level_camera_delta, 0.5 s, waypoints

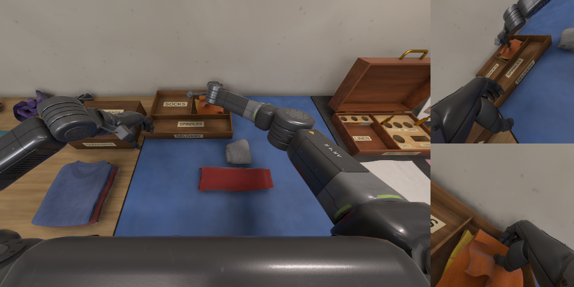R -18 510 632, -1 94 35, -2 -35 94, 24, tips 15 27 124, 21 66 125, 4 66 125, -13 67 121, -28 69 109. L -252 415 296, 0 100 0, -31 0 -95, 58, tips 15 -10 124, 21 -83 125, 4 -83 125, -13 -84 122, -28 -86 109. Base. Head 0 54. Camera 552, 0 84 55, 100 0 0

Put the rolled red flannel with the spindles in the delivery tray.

R500493498502500500501t500499500i500500500m500500501r500500500l500499500 L500500500t500500500i500500500m500500500r500501500l500500500 B500500500
